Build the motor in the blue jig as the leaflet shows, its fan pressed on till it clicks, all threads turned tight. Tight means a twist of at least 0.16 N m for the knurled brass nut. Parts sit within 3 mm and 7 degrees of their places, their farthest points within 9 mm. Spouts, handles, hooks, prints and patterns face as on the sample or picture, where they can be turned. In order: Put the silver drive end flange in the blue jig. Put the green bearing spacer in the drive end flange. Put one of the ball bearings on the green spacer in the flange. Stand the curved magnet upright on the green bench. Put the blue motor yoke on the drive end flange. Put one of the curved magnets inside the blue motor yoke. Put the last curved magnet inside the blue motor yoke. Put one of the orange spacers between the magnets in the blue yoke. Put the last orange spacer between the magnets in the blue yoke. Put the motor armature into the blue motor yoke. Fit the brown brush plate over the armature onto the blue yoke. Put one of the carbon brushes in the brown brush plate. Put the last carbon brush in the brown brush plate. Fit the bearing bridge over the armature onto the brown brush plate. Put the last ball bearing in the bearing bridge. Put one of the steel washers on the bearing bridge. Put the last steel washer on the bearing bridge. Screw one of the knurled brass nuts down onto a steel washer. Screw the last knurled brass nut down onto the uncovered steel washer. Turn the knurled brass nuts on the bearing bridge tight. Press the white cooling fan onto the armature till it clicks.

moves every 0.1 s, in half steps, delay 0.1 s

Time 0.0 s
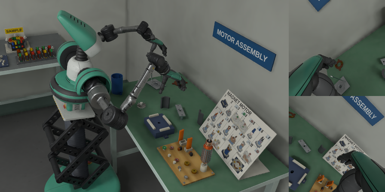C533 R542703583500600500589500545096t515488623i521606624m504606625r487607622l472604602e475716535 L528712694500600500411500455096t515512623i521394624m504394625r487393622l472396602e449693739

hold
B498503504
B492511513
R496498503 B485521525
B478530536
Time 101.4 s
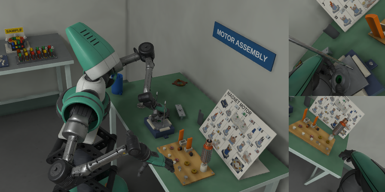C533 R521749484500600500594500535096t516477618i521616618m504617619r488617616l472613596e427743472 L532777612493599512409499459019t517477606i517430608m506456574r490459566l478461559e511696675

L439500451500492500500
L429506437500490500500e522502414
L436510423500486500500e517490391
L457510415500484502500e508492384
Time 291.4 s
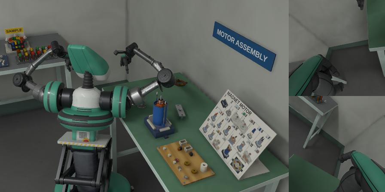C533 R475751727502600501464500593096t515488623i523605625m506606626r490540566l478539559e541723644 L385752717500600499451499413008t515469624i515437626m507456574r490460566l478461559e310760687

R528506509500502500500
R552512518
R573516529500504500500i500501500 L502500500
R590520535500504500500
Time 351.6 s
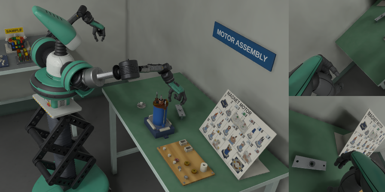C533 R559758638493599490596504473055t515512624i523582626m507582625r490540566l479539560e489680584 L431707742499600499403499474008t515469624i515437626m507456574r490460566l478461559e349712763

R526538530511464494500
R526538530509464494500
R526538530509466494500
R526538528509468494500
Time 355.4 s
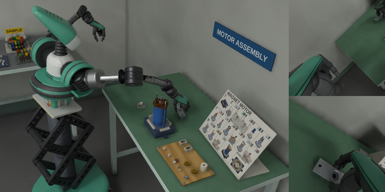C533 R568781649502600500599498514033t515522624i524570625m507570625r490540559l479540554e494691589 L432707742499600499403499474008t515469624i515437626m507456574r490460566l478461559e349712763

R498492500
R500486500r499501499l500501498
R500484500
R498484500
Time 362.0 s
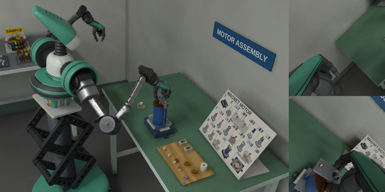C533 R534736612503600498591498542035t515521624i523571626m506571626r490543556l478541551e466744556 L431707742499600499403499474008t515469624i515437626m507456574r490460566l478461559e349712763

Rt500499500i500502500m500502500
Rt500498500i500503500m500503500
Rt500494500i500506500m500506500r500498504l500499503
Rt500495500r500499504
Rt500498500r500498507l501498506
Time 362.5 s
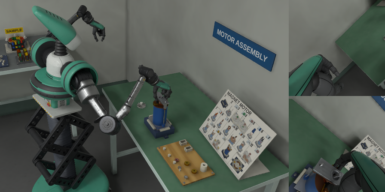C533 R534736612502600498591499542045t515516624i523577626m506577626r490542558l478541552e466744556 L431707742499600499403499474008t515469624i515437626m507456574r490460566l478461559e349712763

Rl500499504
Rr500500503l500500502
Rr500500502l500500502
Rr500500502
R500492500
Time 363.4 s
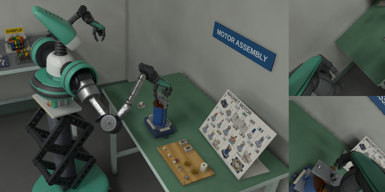C533 R534732612502600498591498542048t515515624i523578626m506578626r490541566l479539559e468742556 L432707742499600499403499474008t515469624i515437626m507456574r490460566l478461559e349712763

R500478500
R500488500
hold
hold
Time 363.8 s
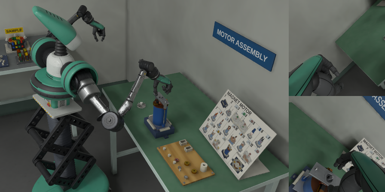C533 R534728612502600498591499542048t515515624i523578626m506578626r490541566l479539559e470738555 L431707742499600499403499474008t515469624i515437626m507456574r490460566l478461559e349712763

hold
Rt500497501i500504501m499496498
Rt500489501i497513501m499479487
Rt500480500i495521499m499471472
Rt500478498i494521497m500474459
Rt500484497i494514497m501486468
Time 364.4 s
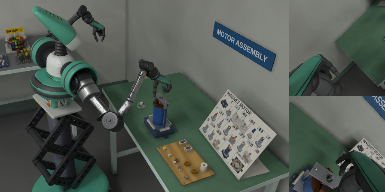C533 R534728612502600498591499542059t515500625i520596626m505552603r490541566l479539559e470738555 L432707742499600499403499474008t515469624i515437626m507456574r490460566l478461559e349712763

hold
Rm501498493
Rm500500495
hold
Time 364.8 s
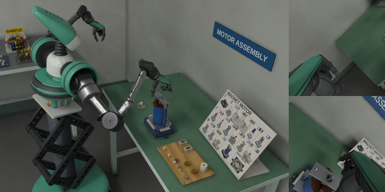C533 R534728612502600498591499542071t515488623i515606624m506543577r490541566l479539559e470738555 L432707742499600499403499474008t515469624i515437626m507456574r490460566l478461559e349712763

hold
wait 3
R501490494t500508502i500498501
R505484483500502500500t500514502i500492502
R512500459500506500500t500515500i500489502
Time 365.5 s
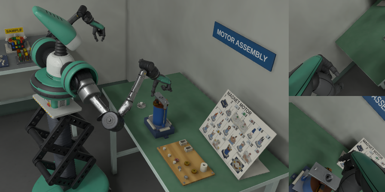C533 R534727611502600498591499542066t515492624i515605624m506543575r490541566l479539559e470737555 L432707742499600499403499474008t515469624i515437626m507456574r490460566l478461559e349712763

R522524433500508500500t500512494i500488501
R525548418500508502500t500511487i500489494
R526560413498508502500t501510484i500490490
R526564413498508500500t501509488i501489483
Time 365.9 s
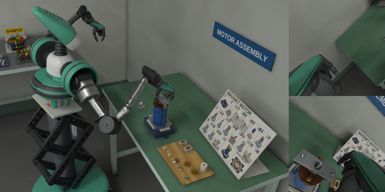C533 R538733596501600499593499537039t515511615i515587622m506543575r490541566l479539559e466744556 L431707742499600499403499474008t515469624i515437626m507456574r490460566l478461559e349712764

R528564413498508500500t501508494i502490488
R528564413500508500500t500503498i501490493
R526564413500508500500t500505499i500497498
R526566413498508498500i500496500
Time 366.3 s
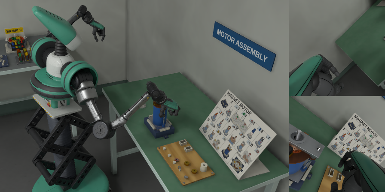C533 R544747578501600499595500532024t516519607i516574608m506543575r490541566l479539559e459752556 L431707742499600499403499474008t515469624i515437626m507456574r490460566l478461559e349712764

R526566413498508498500
R526564413500508500500t500498500i500499500
R526564413500508500500t501503499i501494498m500500498r500500498l500500499
R526566415498508500500t500499501i500499500m500500499r500499500l500500501
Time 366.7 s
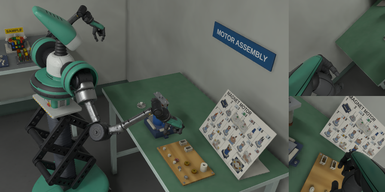C533 R549761559500600499596500527021t516521606i517571608m506543575r490541566l479539559e454755557 L431707742499600499403499474008t515469624i515437626m507456574r490460566l478461559e349712764

R527568419498508498500t500501500i500497499l500500501
R522570435498508498500i500502501m500500501
R515570452500506500500
R508556476500504500500
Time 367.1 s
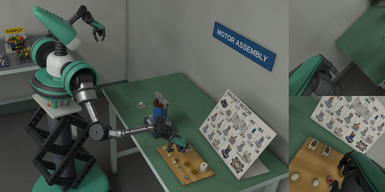C533 R553776542500600499598500521018t516523606i517569608m506543574r490540566l479539560e454756557 L432707742499600499403499474008t515469624i515437626m507456574r490460566l478461559e349712764

R503536495
R500516502
hold
hold
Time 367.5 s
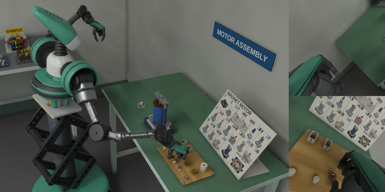C533 R554783541500600499598500520019t516523606i517570608m506543574r490540566l479539560e454757558 L432707742499600499403499474008t515469624i515437626m507456574r490460566l478461559e349712763

R500506500e495498497
R500516500
R500522498
R498524498
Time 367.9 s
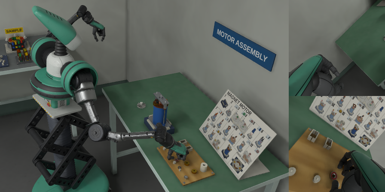C533 R554785541500600498598500520019t516523606i517570608m506543574r490540566l479539560e453757557 L431707742499600499403499474008t515469624i515437626m507456574r490460566l478461559e349712763

R498518500
R500510500
R500504500
hold
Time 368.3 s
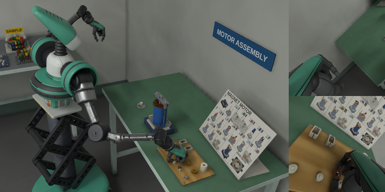C533 R554789540500600499598500520019t516523606i517570608m506543574r490540566l479539560e452758558 L432707742499600499403499474008t515469624i515437626m507456574r490460566l478461559e349712763

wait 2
Rt501502501i500497500
Rt501504501i500495500
Rt501504500
Rt500504500i500495500
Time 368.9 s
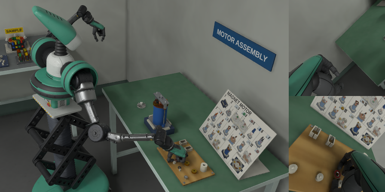C533 R554789540500600499598500520014t517525607i517567608m506543574r490540566l479539560e452758558 L431707742499600499403499474008t515469624i515437626m507456574r490460566l478461559e349712763

Ri500495500
Rt500502500i500495500
Rt500503500i500495500
Rt500500499i500499499r500501499l500500499
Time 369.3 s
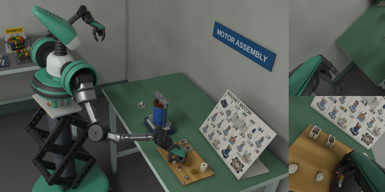C533 R554789540500600499598500520009t517528607i518562608m506543574r490540566l479539560e452758558 L431707742499600499403499474008t515469624i515437626m507456574r490460566l478461559e349712763

Rt501502498i501497498m500500498r500501498l500500498
Rt501505497i501495497m500500497r500500497l501500497
Rm500500497r500500497
Rt500505498i501493497m500500497r500500497l501501497
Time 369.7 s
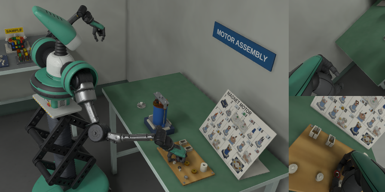C533 R554789540500600499598500520008t518530606i518562608m506543572r490540564l479539558e452758558 L432707742499600499403499474008t515469624i515437626m507456574r490460566l478461559e349712763

Rm500500497r500500497
Rm500500497r500500497l500500498
Rm500500497r500500497l500500498
hold
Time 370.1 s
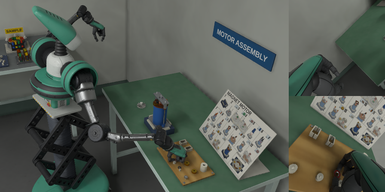C533 R554789540500600498598500520008t518530606i518562608m506543568r490540560l479540555e452758558 L431707742499600499403499474008t515469624i515437626m507456574r490460566l478461559e349712763

R500498500m500500497r500501497l500501498
R500494500
R500490500
R500488500m500501498r499501499l500501499
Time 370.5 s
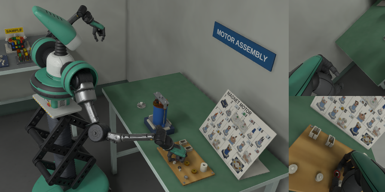C533 R554788540500600499598500520008t518530606i518562608m506543565r490541557l479541552e452758558 L432707742499600499403499474008t515469624i515437626m507456574r490460566l478461559e349712763

R500488500
R500488500
R500488500m500501499r500501499l500500499
R500492500
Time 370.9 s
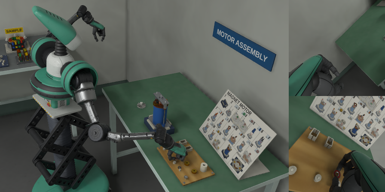C533 R554786540500600499598500520008t518530606i518562608m506544563r490542557l478542552e452757558 L431707742499600499403499474008t515469624i515437626m507456574r490460566l478461559e349712763

R500496500
hold
hold
hold
R500486500500498500500
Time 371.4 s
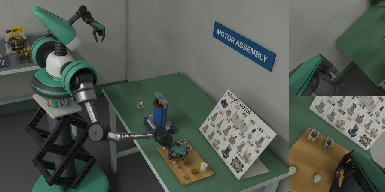C533 R554785540500600499598500520008t518530606i518562608m506545563r490542556l478542551e453757557 L432707742499600499403499474008t515469624i515437626m507456574r490460566l478461559e349712763

R500470500500496500500
R498444502500494500500
R497420507500490500500
R492406522500486500500
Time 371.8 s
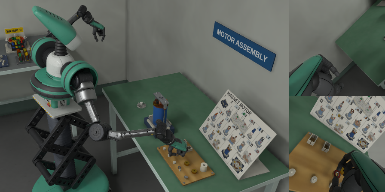C533 R554776541500600499597500524008t518530606i518562608m506545563r490542556l478542551e454755556 L432707742499600499403499474008t515469624i515437626m507456574r490460566l478461559e349712763

R487404539500484502500
R481412559500486502500
R478424576500486502500
R474434585500486500500
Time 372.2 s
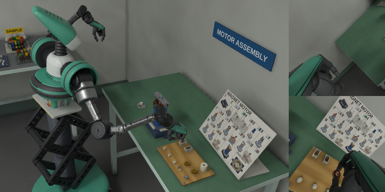C533 R551757551500600498594501534008t518530606i518562608m506545563r490542556l478542551e457750554 L432707742499600499403499474008t515469624i515437626m507456574r490460566l478461559e349712763

R473440591500486502500
R471446593502486502500
R471446593502486502500t499504498r500501500
R471444591500486502500e520478496
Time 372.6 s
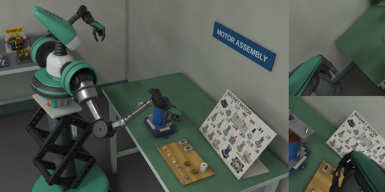C533 R545745570500600498590501543008t518530606i518562608m506545563r490542556l478542551e459749554 L431707742499600499403499474008t515469624i515437626m507456574r490460566l478461559e349712763

R471444591500486502500
R471444593502486502500
R473444593502484502500
R473446593502484502500
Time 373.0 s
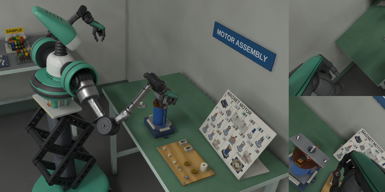C533 R539733590499600498585502553008t518530607i518562608m506545563r490543556l478542551e464744554 L431707742499600499403499474008t515469624i515437626m507456574r490460566l478461559e349712764

R473452589502486502500
R474476576502486502500
R481504561502486502500
R490522534
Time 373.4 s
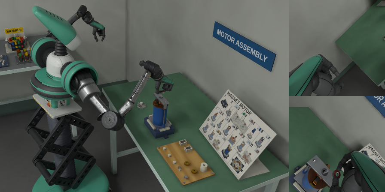C533 R534726608498600497579503561008t518530607i518562608m506545563r490543556l478542551e470736554 L431707742499600499403499474008t515469624i515437626m507456574r490460566l478461559e349712764

R498526511502496500500
R500518500
hold
hold
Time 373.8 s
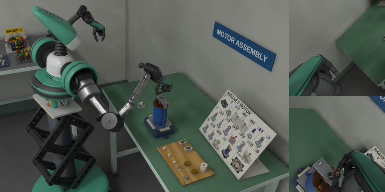C533 R533730611498600498577502564008t518530607i518562608m506545563r490543556l478542551e470738555 L432707742499600499403499474008t515469624i515437626m507456574r490460566l478461559e349712764

hold
R500500500
hold
hold
R500500500
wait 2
R500504502
R502508502502502502500
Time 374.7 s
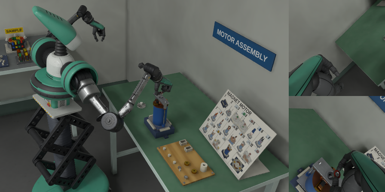C533 R533730611498600498577502564008t518530607i518562608m506545563r490543556l478542551e470738555 L431707742499600499403499474008t515469624i515437626m507456574r490460566l478461559e349712763

R502512502e495500497
R502512502
R500512502
R500512500
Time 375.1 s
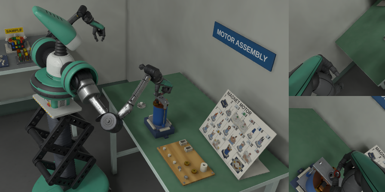C533 R534733611498600499578502563008t518530607i518562608m506545563r490543556l478542551e469739554 L432707742499600499403499474008t515469624i515437626m507456574r490460566l478461559e349712763

R500508500
R500506500
hold
hold
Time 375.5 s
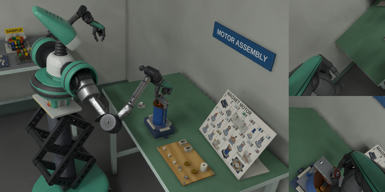C533 R534734611498600499578502563008t518530607i518562608m506545563r490543556l478542551e468740554 L431707742499600499403499474008t515469624i515437626m507456574r490460566l478461559e349712763

hold
R500506500
R500512502
R500514502
R500510500
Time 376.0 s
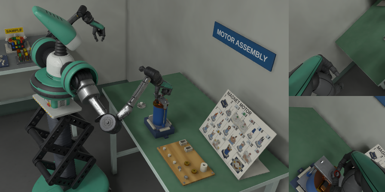C533 R534736611498600499577502563008t518530607i518562608m506545563r490543556l478542551e467741555 L431707742499600499403499474008t515469624i515437626m507456574r490460566l478461559e349712763

R500508500
hold
hold
hold
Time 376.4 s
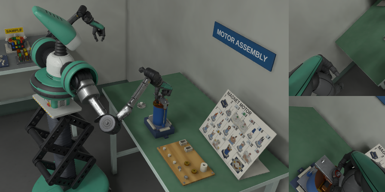C533 R534737612498600499577502563008t517530606i518562608m506545563r490543556l478542551e467742555 L431707742499600499403499474008t515469624i515437626m507456574r490460566l478461559e349712763

Rt500502499i501496498
Rt501500500i500499500
Rt500499500i500501500
Rt500498500i500501500
Rt499498500i500502500
